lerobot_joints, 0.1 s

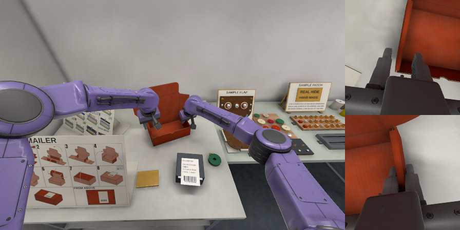R joints 84 17 86 54 -81 -69 40, 714 -95 49, 39 13 -91, 34 -94 1, 13. L joints 127 8 38 81 -39 -64 88, 606 99 131, 25 9 -96, 35 -94 0, 35. Torso joints 726. Base. Head -2 42. Camera 133 -3 628, 74 -3 -67, -4 -100 0
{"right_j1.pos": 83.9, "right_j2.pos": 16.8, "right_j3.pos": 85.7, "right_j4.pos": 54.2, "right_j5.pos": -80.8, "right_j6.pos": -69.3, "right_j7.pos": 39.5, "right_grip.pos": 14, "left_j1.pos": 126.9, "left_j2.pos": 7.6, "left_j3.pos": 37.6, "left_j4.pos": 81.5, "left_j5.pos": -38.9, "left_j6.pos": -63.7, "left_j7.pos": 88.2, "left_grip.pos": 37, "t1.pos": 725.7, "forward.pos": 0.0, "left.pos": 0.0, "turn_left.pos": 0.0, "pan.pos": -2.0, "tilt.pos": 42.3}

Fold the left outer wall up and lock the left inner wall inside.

{"right_j1.pos": 83.7, "right_j2.pos": 16.2, "right_j3.pos": 85.7, "right_j4.pos": 53.5, "right_j5.pos": -80.8, "right_j6.pos": -69.1, "right_j7.pos": 39.2, "right_grip.pos": 8, "left_j1.pos": 126.7, "left_j2.pos": 7.6, "left_j3.pos": 37.5, "left_j4.pos": 81.4, "left_j5.pos": -38.8, "left_j6.pos": -63.8, "left_j7.pos": 88.2, "left_grip.pos": 37, "t1.pos": 725.5, "forward.pos": 0.0, "left.pos": 0.0, "turn_left.pos": 0.0, "pan.pos": -2.0, "tilt.pos": 42.3}
